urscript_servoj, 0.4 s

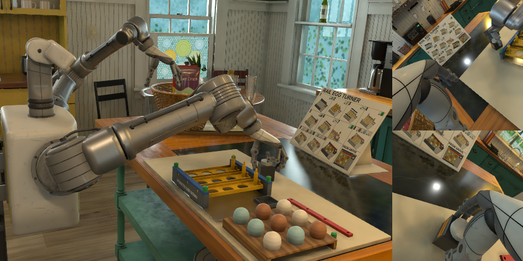R joints 110 28 -110 80 80 -66 102, 786 -16 59, 0 0 -100, 92 -39 0, 65, tips 12 11 134, 25 92 136, 7 92 135, -11 44 72. L joints 69 88 -22 117 100 -90 32, 543 361 296, 0 0 -100, -94 34 0, 104, tips 9 10 133, 25 -112 135, 6 -113 135, -11 -113 131. Torso joints 570. Base. Camera -71 -1136 561, 44 86 -27, 89 -44 4
servoj([1.9282, 0.4934, -1.9115, 1.4035, 1.3894, -1.1459, 1.7814]) # right
rq_move(95) # right
set_thumb([0.012, 0.011, 0.134]) # right
set_index([0.025, 0.092, 0.136]) # right
set_middle([0.007, 0.092, 0.135]) # right
set_ring([-0.011, 0.044, 0.072]) # right
servoj([1.1965, 1.5400, -0.3812, 2.0399, 1.7451, -1.5756, 0.5521]) # left
rq_move(0) # left
set_thumb([0.009, 0.010, 0.133]) # left
set_index([0.025, -0.112, 0.135]) # left
set_middle([0.006, -0.113, 0.135]) # left
set_ring([-0.011, -0.113, 0.131]) # left
set_torso([0.570])
set_base([0.000, 0.000, 0.0000])

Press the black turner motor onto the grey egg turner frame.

servoj([1.9262, 0.4956, -1.9080, 1.4044, 1.3871, -1.1472, 1.7818]) # right
rq_move(118) # right
set_thumb([0.013, 0.016, 0.134]) # right
set_index([0.025, 0.088, 0.136]) # right
set_middle([0.007, 0.087, 0.135]) # right
set_base([0.000, 0.000, 0.0001])
